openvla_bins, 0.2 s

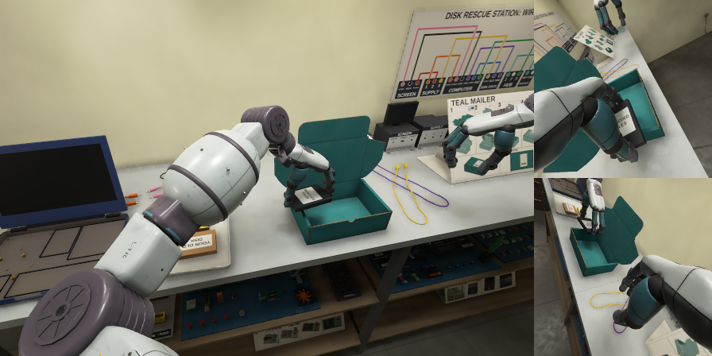R 526 -36 682, 2 81 59, -80 -34 50, 44, tips 21 26 153, 30 90 154, 6 90 154. L 114 48 718, 2 82 58, -92 24 -32, 107, tips 20 4 153, 30 -123 155, 6 -124 155. Base. Camera 586, -2 -81 -58

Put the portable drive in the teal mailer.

128 128 128 128 128 128 93 128 128 128 128 128 128 128 128 128 164 123 137 129 139 136 197 128 128 128 128 128 128 128 128 128 128 128 128
